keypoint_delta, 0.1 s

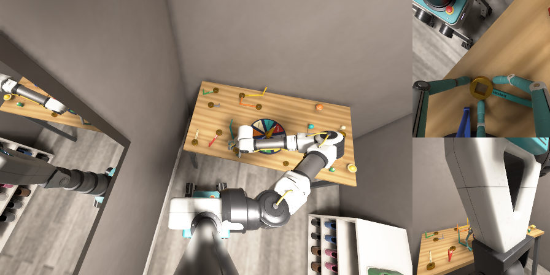R 202 1150 352, 0 100 -1, -2 1 100, 52, tips 0 -32 200, 28 16 199, -29 17 199. Base. Camera 1927, 0 93 36, 100 0 0

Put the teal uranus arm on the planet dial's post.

R500504499499501510500500494t500505500i496498500m504498500
